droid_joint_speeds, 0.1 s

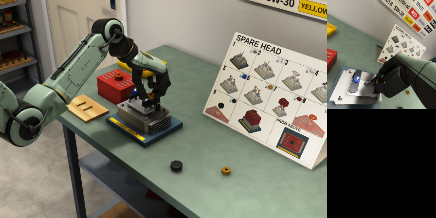R joints 1 23 94 -18 -85 29, 711 -53 140, 0 1 -100, 84 -54 0, 16, tips 21 40 148, 30 75 149, 8 76 149, -13 49 72. Torso joints 752. Base. Camera -168 -759 785, 68 51 -53, 59 -80 0

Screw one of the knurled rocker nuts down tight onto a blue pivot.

[-0.24, 0.26, -0.43, -0.69, -0.52, 1.43, 0.99, -0.009, -0.012, 0.011, 0.000, 0.000, 0.000, 0.001, 0.017, 0.000, 0.000, 0.002, -0.019, 0.000, 0.000, 0.000, 0.00]
